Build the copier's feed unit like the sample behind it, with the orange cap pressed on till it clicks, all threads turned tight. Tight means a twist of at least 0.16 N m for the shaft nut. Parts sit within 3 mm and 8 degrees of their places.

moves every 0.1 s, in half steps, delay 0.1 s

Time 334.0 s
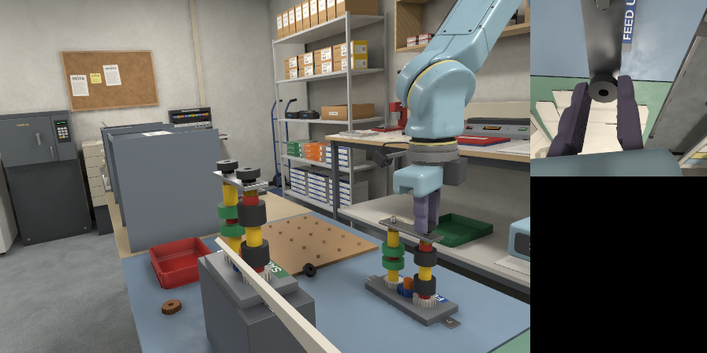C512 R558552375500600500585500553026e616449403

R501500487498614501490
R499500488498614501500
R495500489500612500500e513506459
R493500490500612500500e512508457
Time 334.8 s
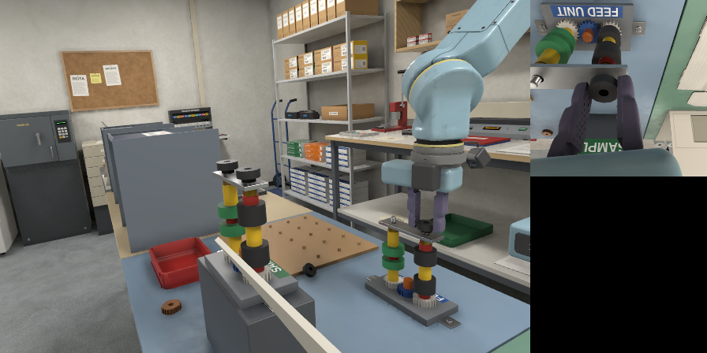C512 R557552371499600500546500411025e621452386

R488502501498612499500
R488502503498612499500
R489502505498612499500
R490502509498612499500e508522456
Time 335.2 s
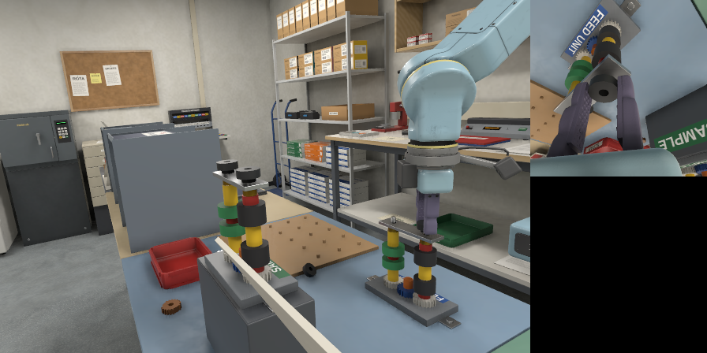C512 R555552370499600500467500405025e622456378

R493502510498612501500
R495502512500610500500
R496502514500612500500
R500502515500612500500
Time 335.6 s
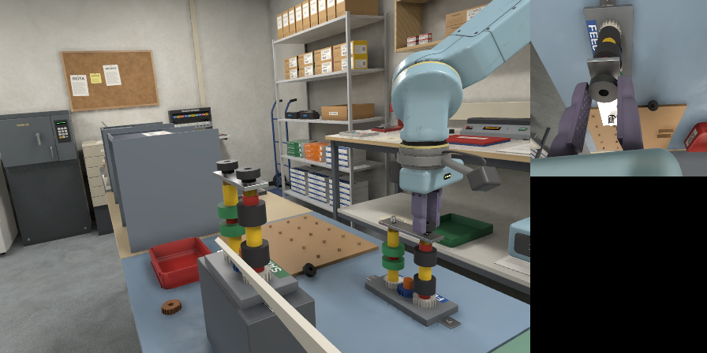C512 R553552372500600500413500450025e623460371

R502504514500612500500
R504504513500612500500
R506504513500610500500
R508504512500612500500e512542449
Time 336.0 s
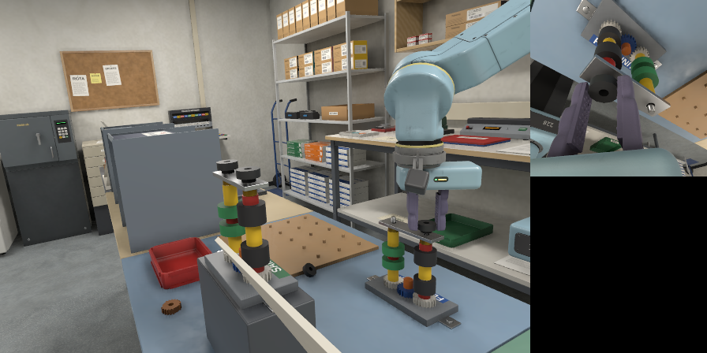C512 R553552375500600501408500539025e625468360

R509504510500608500500e512546449
R509504508500590500500
R507504504500564500500
R505504503500536500500
